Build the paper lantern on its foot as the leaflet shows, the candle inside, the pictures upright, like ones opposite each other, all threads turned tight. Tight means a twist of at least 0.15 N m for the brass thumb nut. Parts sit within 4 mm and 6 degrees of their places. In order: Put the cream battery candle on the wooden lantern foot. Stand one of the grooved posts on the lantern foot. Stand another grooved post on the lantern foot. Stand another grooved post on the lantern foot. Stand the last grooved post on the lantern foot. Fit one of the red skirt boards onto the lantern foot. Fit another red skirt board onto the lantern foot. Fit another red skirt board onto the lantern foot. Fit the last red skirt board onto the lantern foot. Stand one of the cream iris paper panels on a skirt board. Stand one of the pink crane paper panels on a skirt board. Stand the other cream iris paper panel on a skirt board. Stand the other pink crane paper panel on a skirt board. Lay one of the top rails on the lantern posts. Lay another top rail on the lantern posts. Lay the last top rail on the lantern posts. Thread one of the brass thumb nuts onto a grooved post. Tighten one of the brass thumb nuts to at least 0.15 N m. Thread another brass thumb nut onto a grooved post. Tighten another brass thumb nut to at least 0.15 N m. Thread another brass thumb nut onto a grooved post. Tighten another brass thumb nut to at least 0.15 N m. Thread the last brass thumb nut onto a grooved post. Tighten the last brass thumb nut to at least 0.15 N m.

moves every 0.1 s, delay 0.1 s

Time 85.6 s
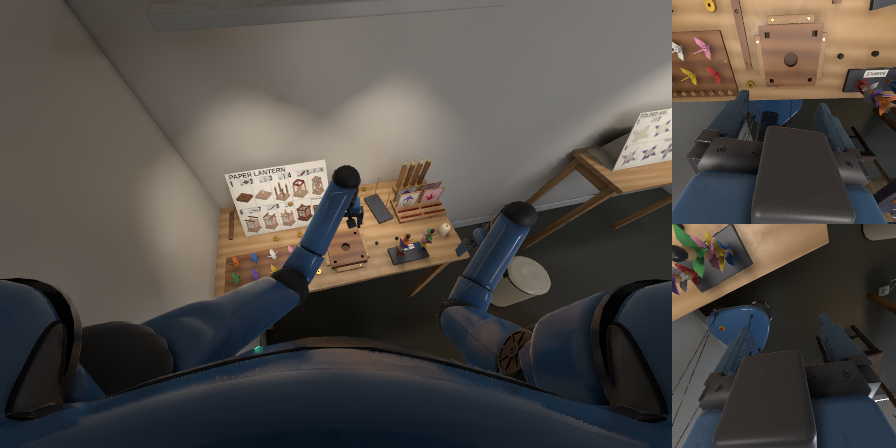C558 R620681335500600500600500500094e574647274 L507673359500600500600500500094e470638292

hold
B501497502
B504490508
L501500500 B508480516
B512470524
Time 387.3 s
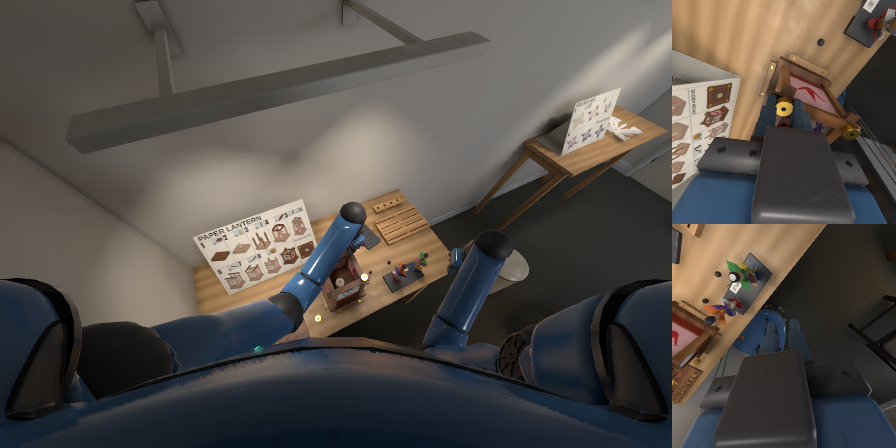C558 R598681318506599509598496478018e556654250 L512692343500600500546500411023e468646278

L500500500500551500500
L500500500500551499500
L500500500500551499500
L500500500500551500500
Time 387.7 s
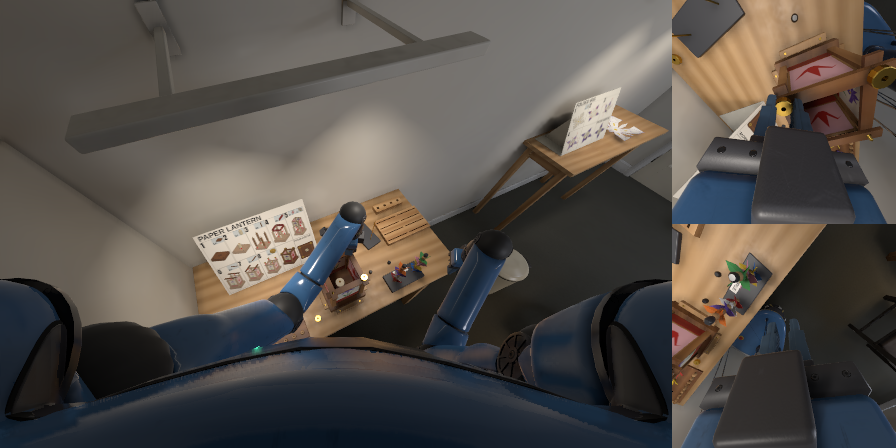C558 R598681318506599509598496478018e556654250 L512692343500600500470500405023e467646278

L501500500500552500500
L500500500500552500500
L500500500500551499500
L500500500500551499500
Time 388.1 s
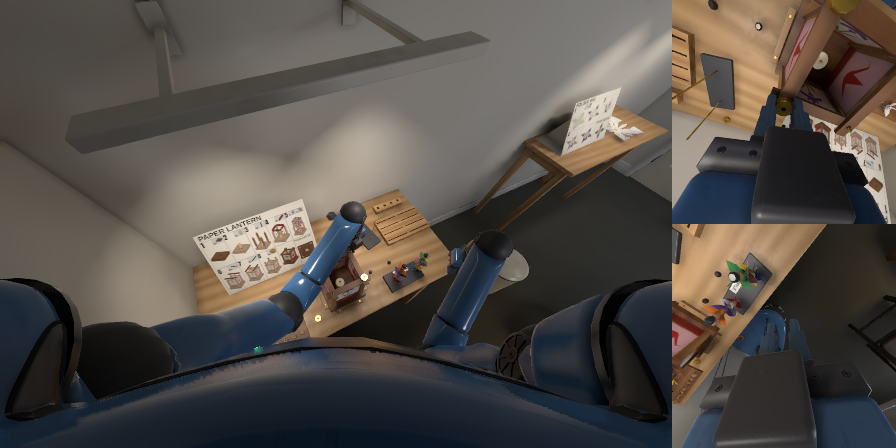C558 R598681318506599509598496478018e556654250 L512693343500600499411499454023e467645278

L501500500501551499500
L501500500501551499500
L500500500500548499510
L500500500500530500500
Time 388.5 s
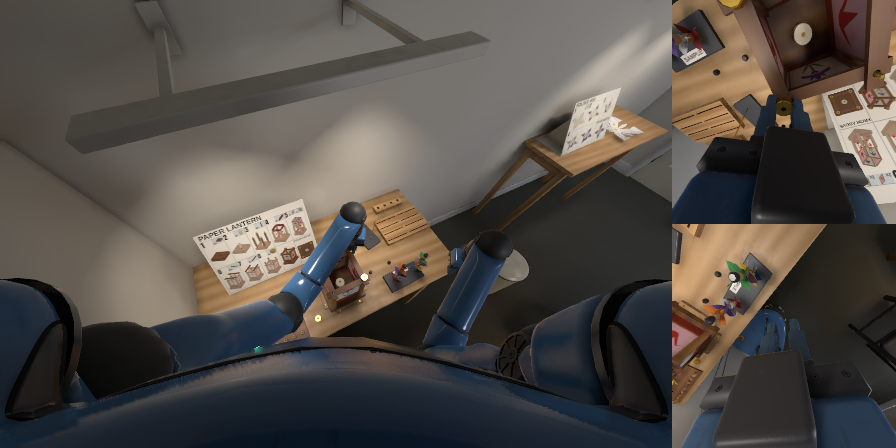C558 R598681318506599509598496478018e556654250 L512693343500600500404500528023e468645278

hold
hold
L500500499500500499500
hold
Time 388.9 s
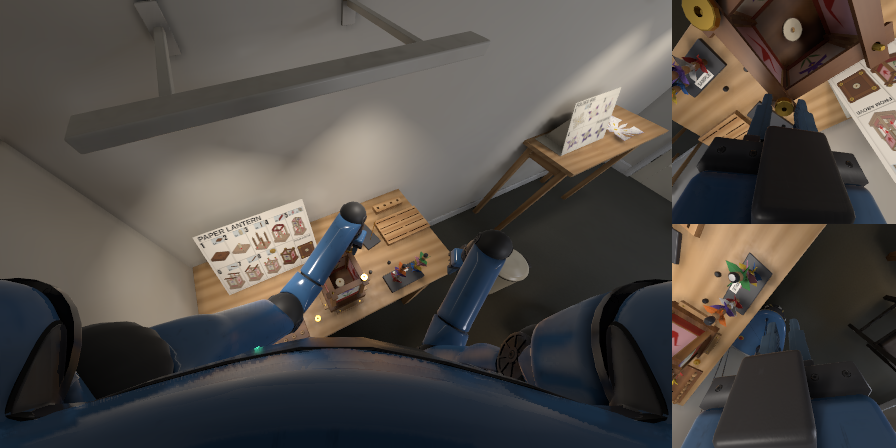C558 R598681318506599509598497478018e556654250 L512693343500600500407500537033e467646278

hold
hold
L500500500500478500500
L500500500500456500500
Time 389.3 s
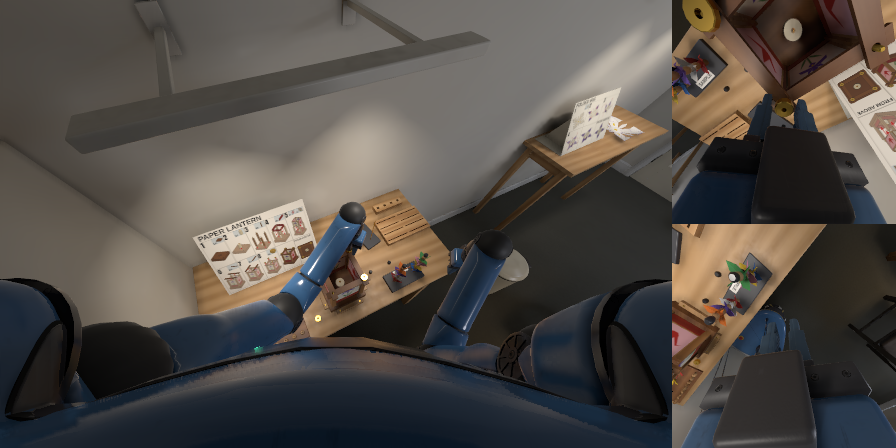C558 R598681318506599509598496478018e556654250 L512693343500600500403500524033e467646278

L500500500500449500500
L500499500500449500500
L500499500500449500500
L500500500500449500500
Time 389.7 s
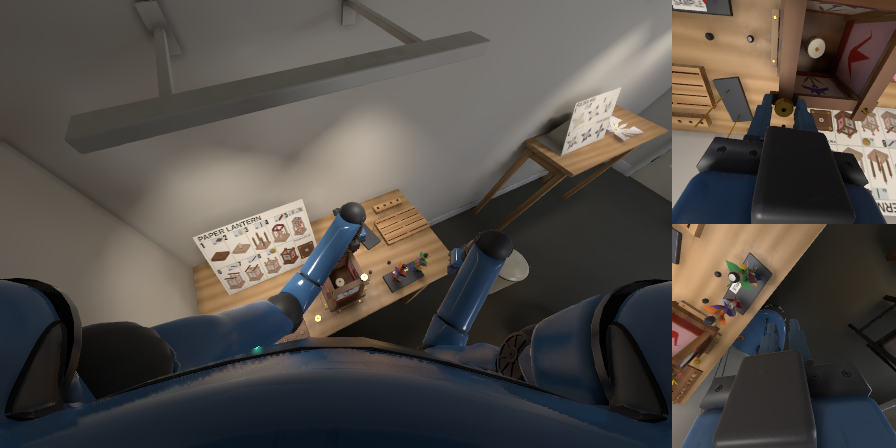C558 R598681318506599509598496478018e556654250 L512693343500600500414500449033e467646277

L500500500500449500500
L500500500499449500500
L500499500499448500500
L500499500500448500500
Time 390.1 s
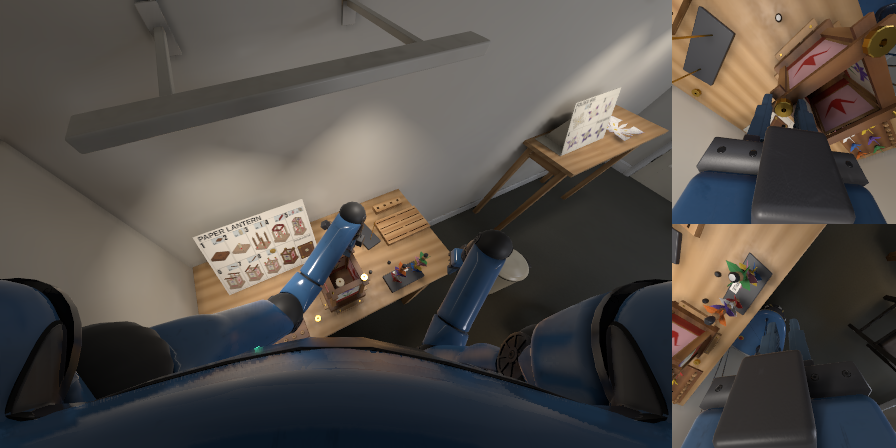C558 R598681318506599509598496478018e556654250 L512693343500600500476500403033e467646278

L500500500500449500500
L500500499500449500500
L500500500500449500500
L500500500500449500500
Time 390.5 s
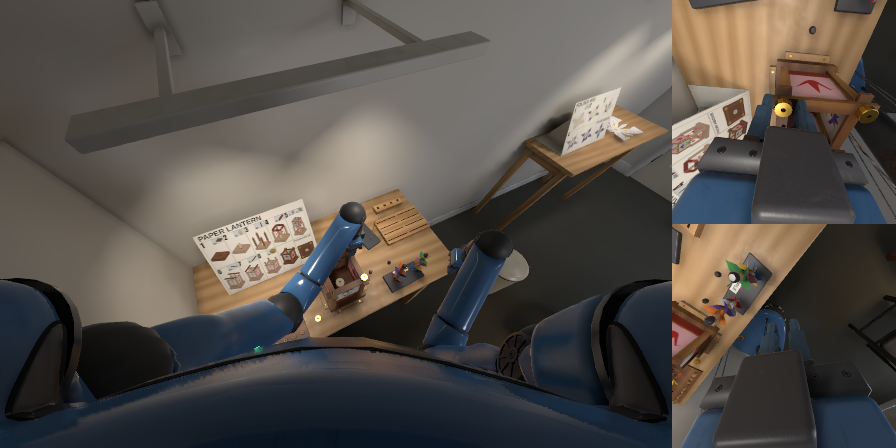C558 R598681318506599509598496478018e556654250 L512693343500600500551500414033e467646278

L500500500500449500500
L500499500500449500500
L500500500500449500500
L500500500500448500500
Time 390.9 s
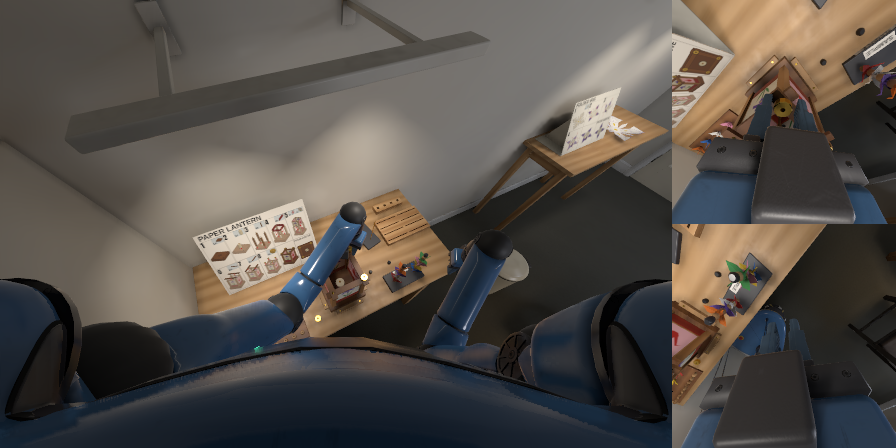C558 R598681318506599509598496478018e556654250 L512693343500600500597500475033e467646278

L499500499500449500500
L499499500500449500500
L500499500500448500500
L500500500500448500500
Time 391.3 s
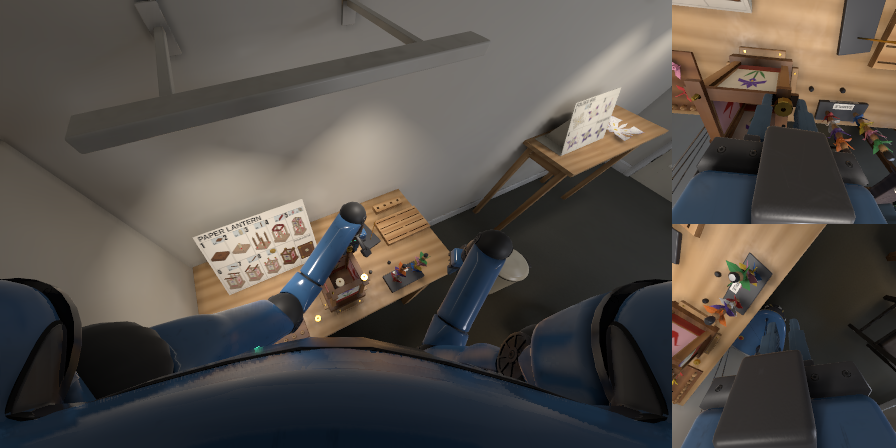C558 R598681318506599509598496478018e556654250 L512693343500600500586500551033e467646278

L500500500500449500500
L500500500500453499500
L500500499500471499500
L500500499500490500500
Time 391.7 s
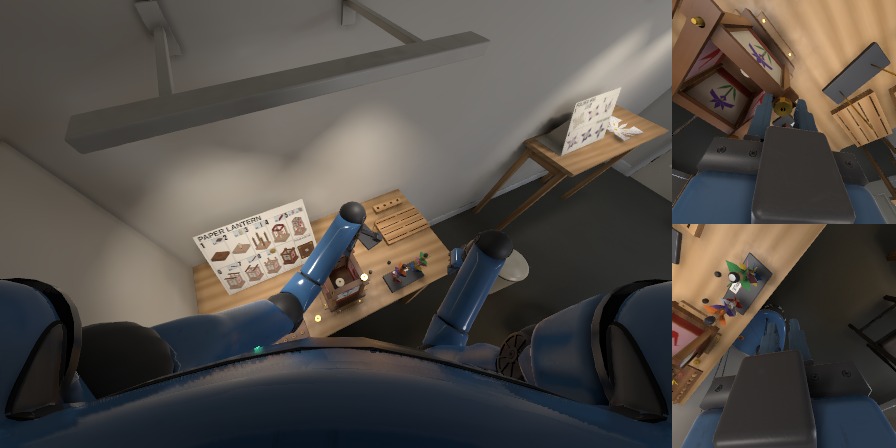C558 R598681318506599509598497478018e556654250 L512693343500600500538500592033e467646278

L500499500
L500499500500500500467
hold
hold
hold
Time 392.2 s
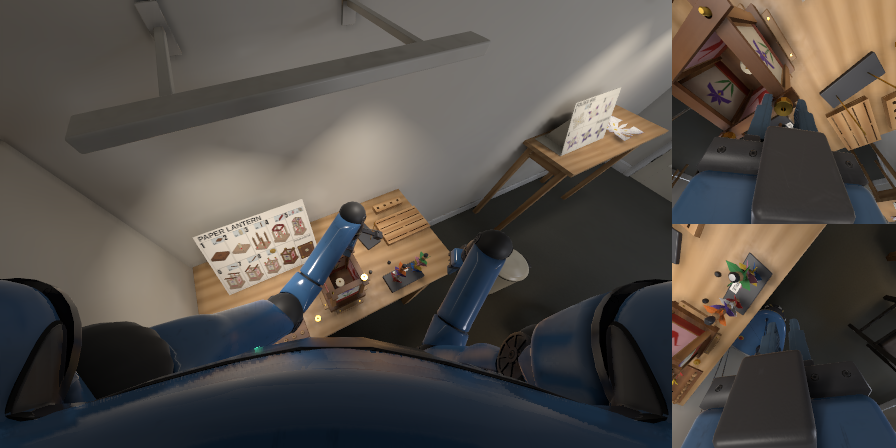C558 R598681318506599509598497478018e556654250 L512693343500600500537500593033e467646278

hold
hold
hold
hold
L500500500500521500500
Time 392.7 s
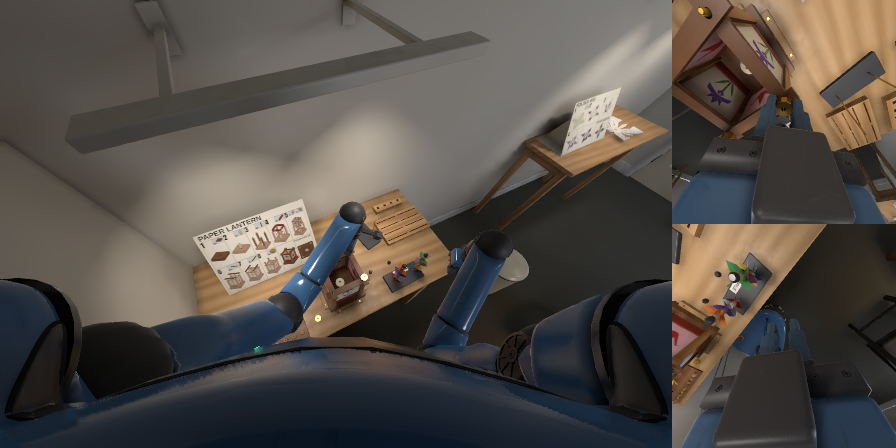C558 R598681318506599509598496478018e556654250 L512693343500600500537500593023e467646278

L500500500500543500500
L500500500500550500500
L500500500500550500500
L500500500500551500500
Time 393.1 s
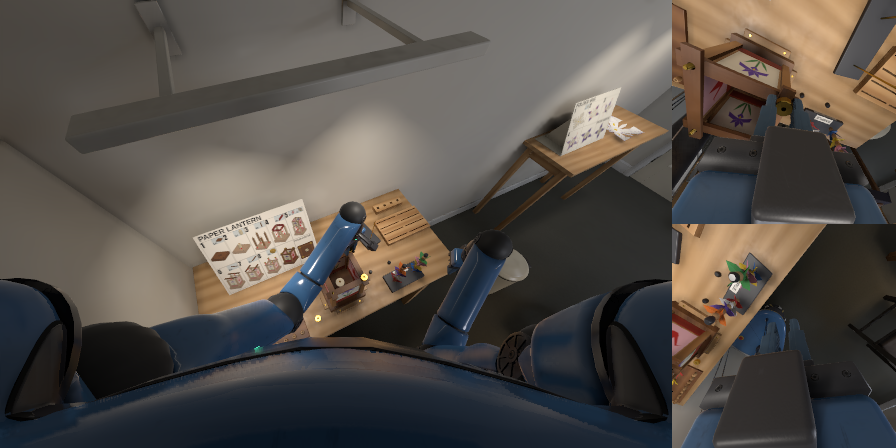C558 R598681318506599509598496478018e556654250 L512693343500600499588500547023e467646278

L500500500500551500500
L500500500501551500500
L500500500501550499500
L501500500500550500500
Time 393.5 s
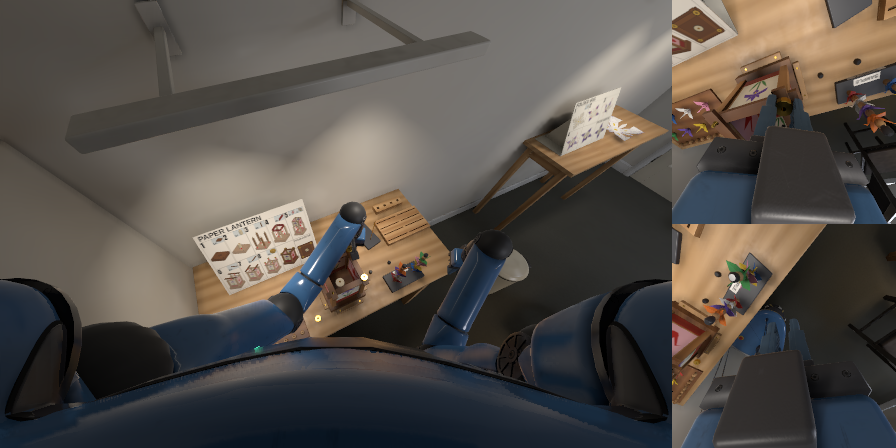C558 R598681318506599509598496478018e556654250 L512693343500600500596500472023e467646278

L501500500500551500500
L500500500500551500500
L500500500500550499500
L500500500500551499500
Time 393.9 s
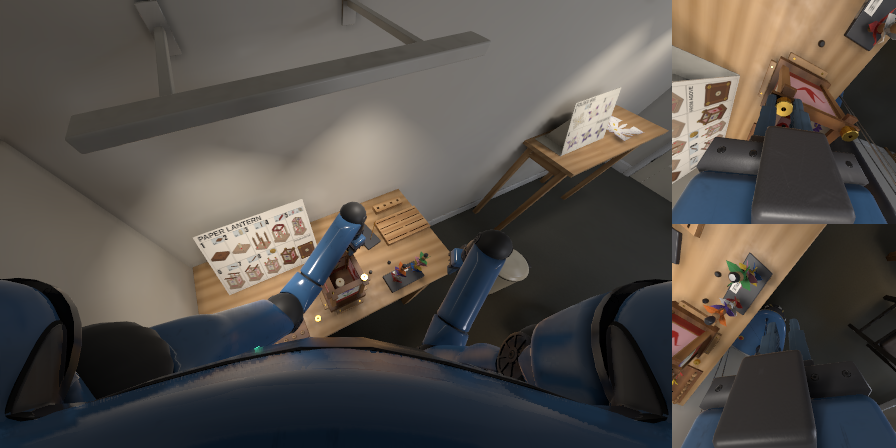C558 R598681318506599509598496478018e556654250 L512693343500600500549500413023e467646278

L500500500500551500500
L501500500500550500500
L501500500500550500500
L500500500500551500500
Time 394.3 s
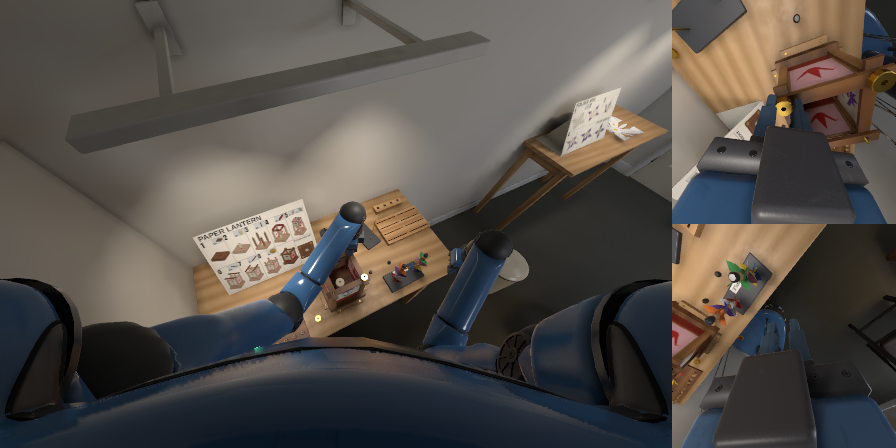C558 R598681318506599509598496478018e556654250 L512693343500600499475499403023e468645278

L500500499501551499500
L501500499501551499500
L501500500500548500500
L501500500500530500500
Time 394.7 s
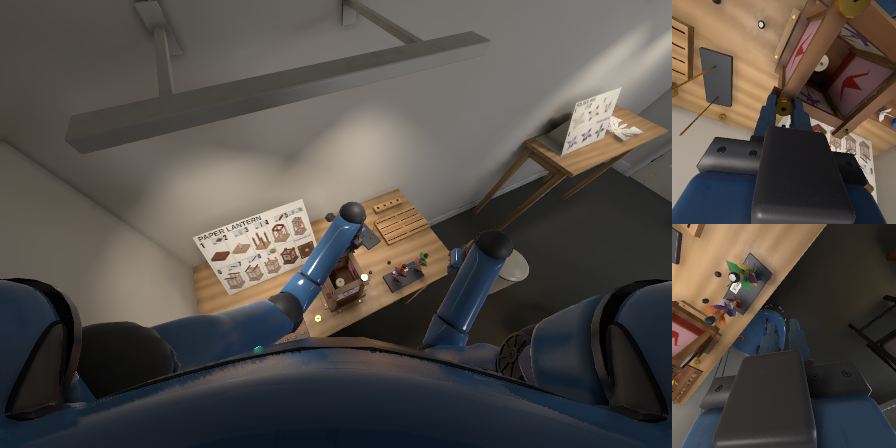C558 R598681318506599509598496478018e556654250 L512693343500600499415499447023e468645278

hold
hold
hold
L500500500500499500500
L500500500500497500513
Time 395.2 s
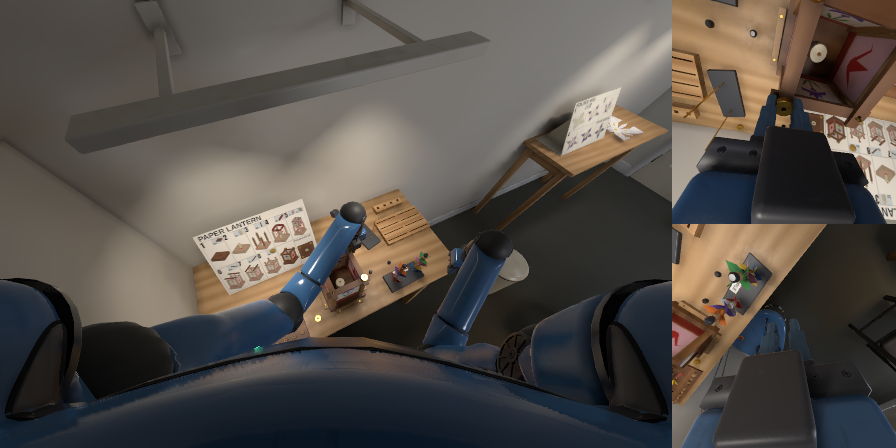C558 R598681318506599509598496478018e556654250 L512693343500600500411500454023e468645278

hold
hold
hold
hold
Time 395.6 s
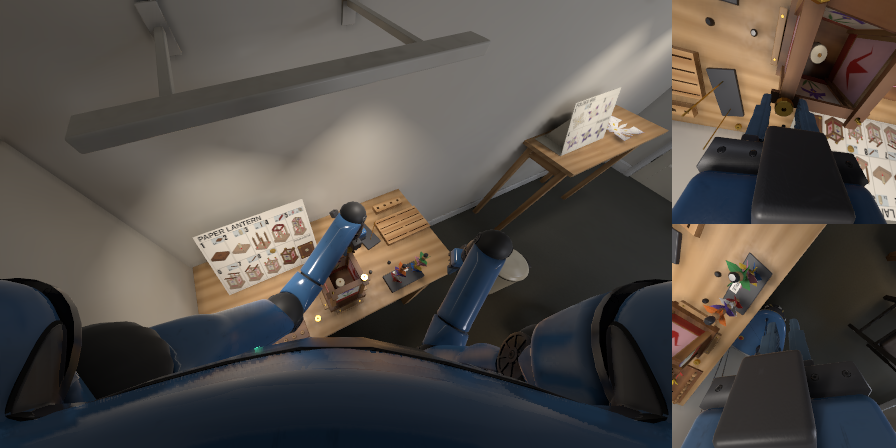C558 R598681318506599509598497478018e556654250 L512693343500600500412500452036e467645278

hold
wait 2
L500490499
L500481499
L500479500
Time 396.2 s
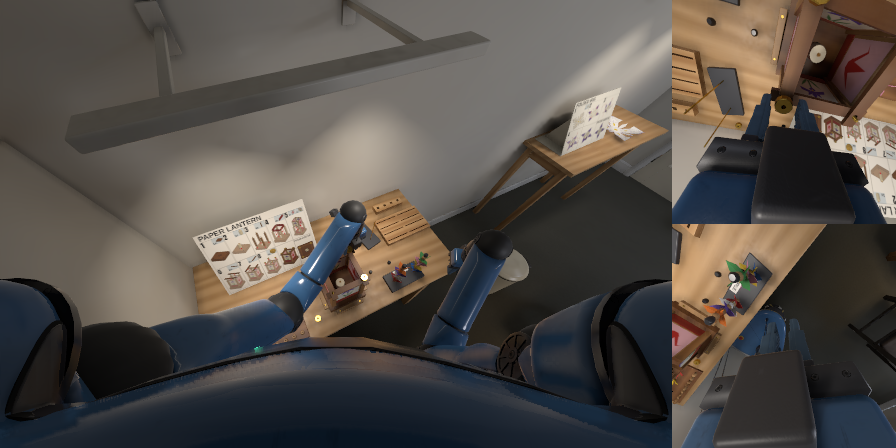C558 R598681318506599509598496478018e556654250 L512689343500600500413500452036e468645278

L500483500
L500490500
hold
hold
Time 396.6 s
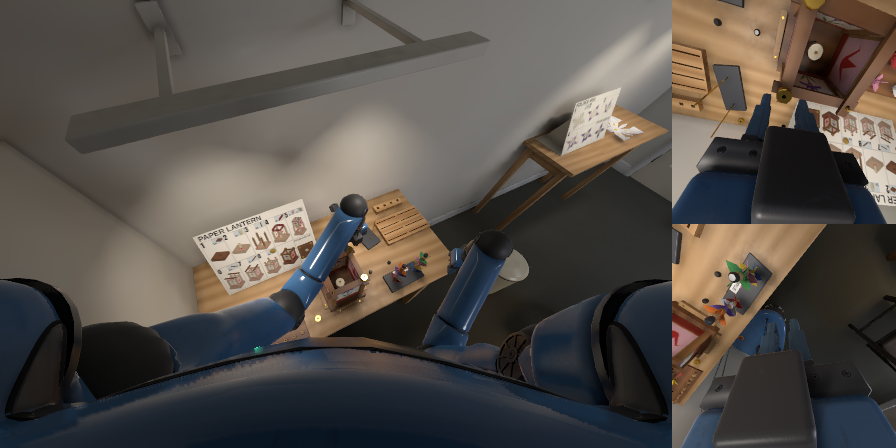C558 R598681318506599509598496478018e556654250 L512684343500600500413500452036e468645279

hold
B500498502
B500493509
B500486520
B501479530
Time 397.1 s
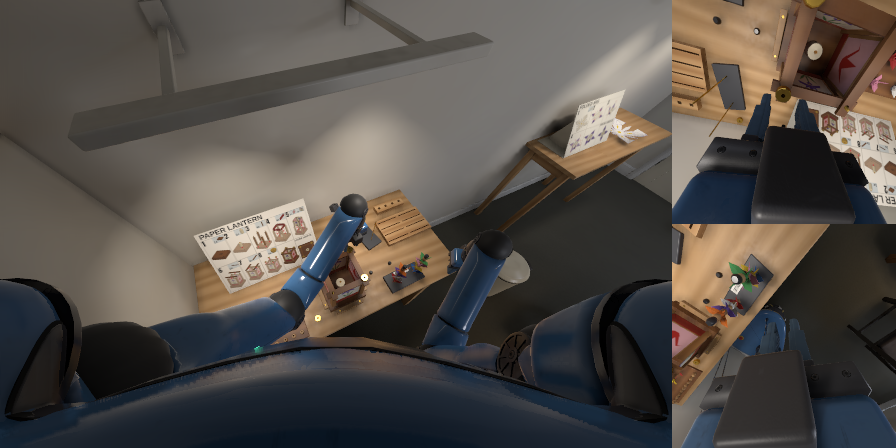C558 R599681318506599509598496478018e557654250 L512684343500600500413500452036e470645279

B501472539
B501466548
B502461556
B503456563
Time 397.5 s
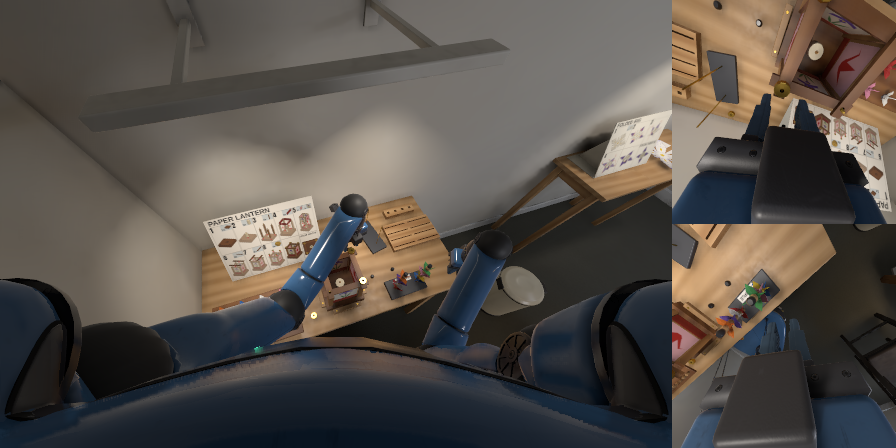C557 R598681319506599509598496478018e556654250 L512684343500600500413500452036e468645279

B503452569
B503449573
B503448575
B504446577
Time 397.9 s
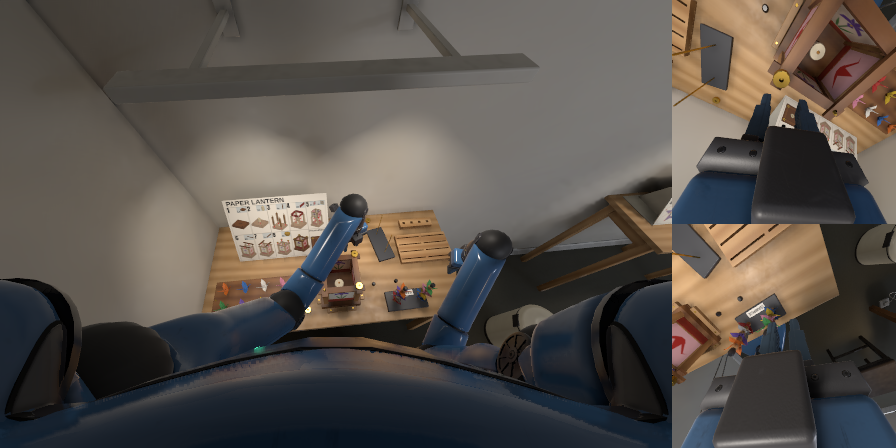C558 R598681318506599509598496478018e556654250 L512684343500600500413500452036e469645279

B504446578
B503447577
B503450573
B503452569
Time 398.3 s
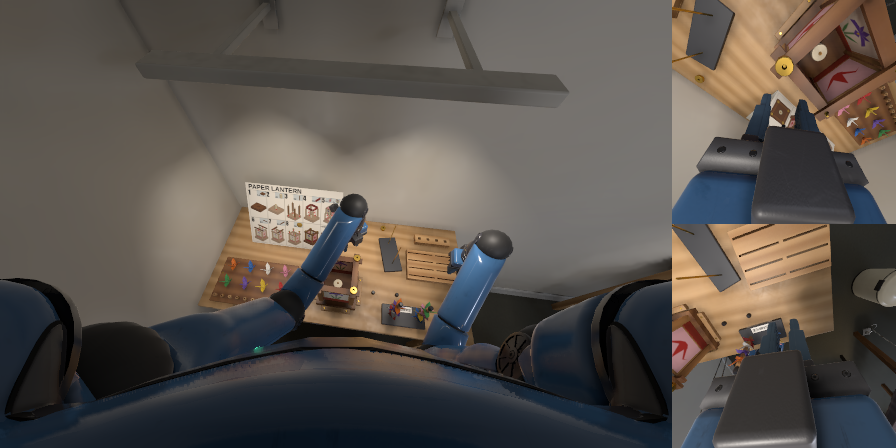C558 R598681318506599509598497478018e556654250 L512684343500600500413500452036e468645279

B503456563
B502461557
B501466549
B501472540
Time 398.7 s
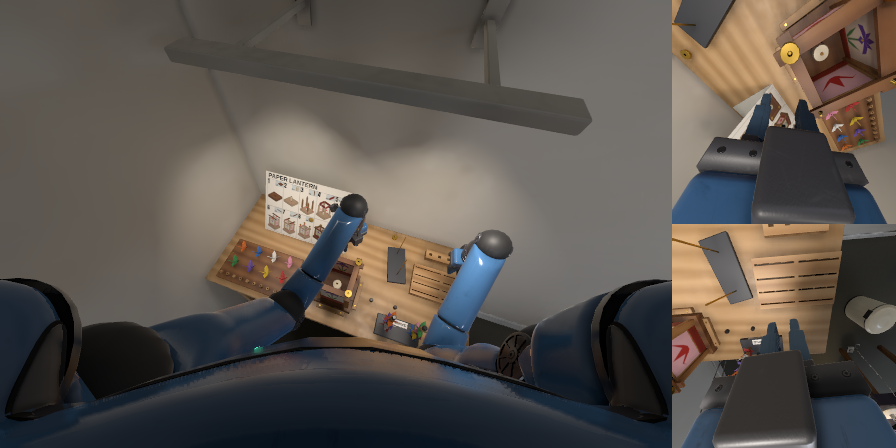C558 R598681318505599509598497478018e556654250 L512684343500600500413499452036e468645279

B501478531
B500486521
B499493511
hold
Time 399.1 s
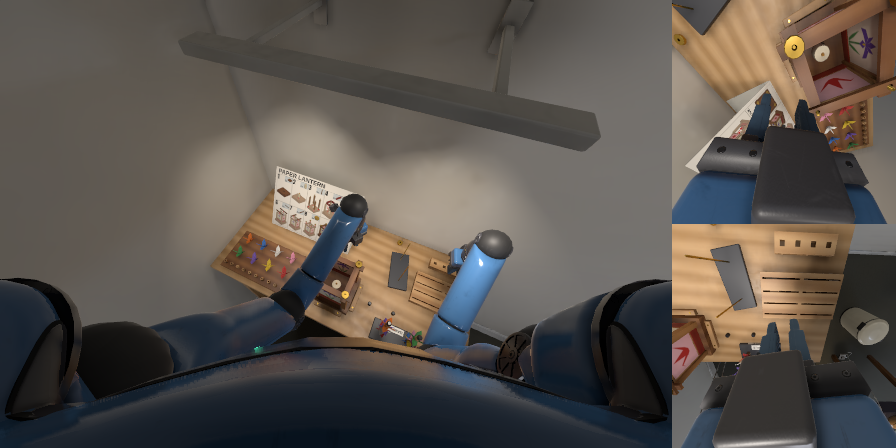C558 R598681318505599509598497478018e555654250 L512684343500600500413499452036e467645279

hold
hold
hold
hold
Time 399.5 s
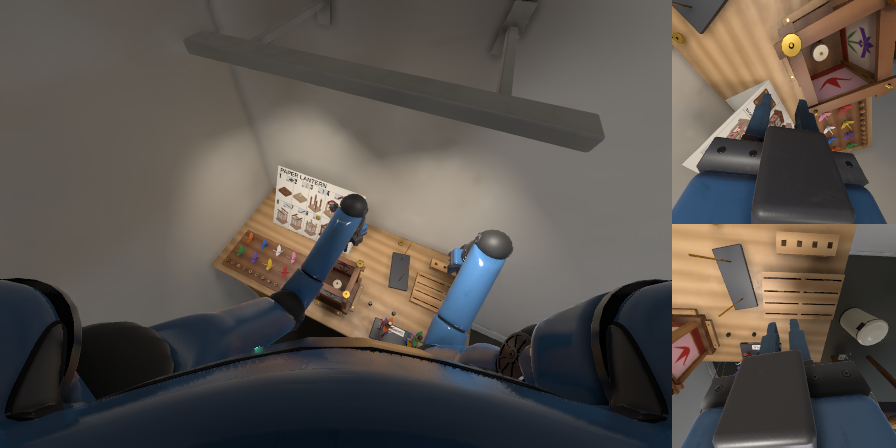C558 R598681318506599509598496478018e557654250 L512684343500600500413500452036e469645279

L496500500500496500500
L490501500500492500500
L483502500500488500500
L479502500500485500500
